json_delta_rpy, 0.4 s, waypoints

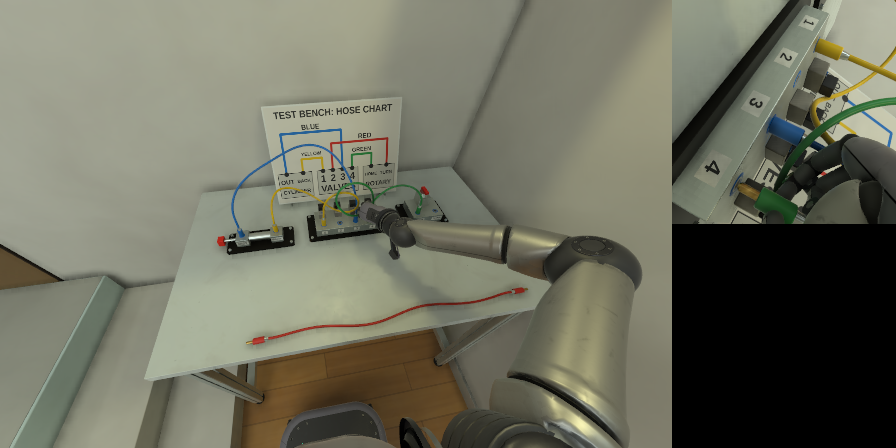R 626 -204 65, 77 -39 -50, 47 88 4, 2, tips 15 28 90, 15 47 92, 5 37 53, -8 36 47. Base. Camera 128 -14 581, 66 -10 -74, -15 -99 0

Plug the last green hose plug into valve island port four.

{"arm": {"position": {"x": -1.2, "y": 0.4, "z": -9.7}, "grip": 0.00, "thumb": {"thumb_x": 3.4, "thumb_y": 22.6, "thumb_z": -15.0}, "index": {"index_x": 5.4, "index_y": -21.1, "index_z": -16.6}, "middle": {"middle_x": 0.0, "middle_y": -0.4, "middle_z": 0.5}, "ring": {"ring_x": 0.0, "ring_y": -0.9, "ring_z": 0.9}}, "base": {"forward": -0.2, "left": 0.2, "turn_left": 0.0}}
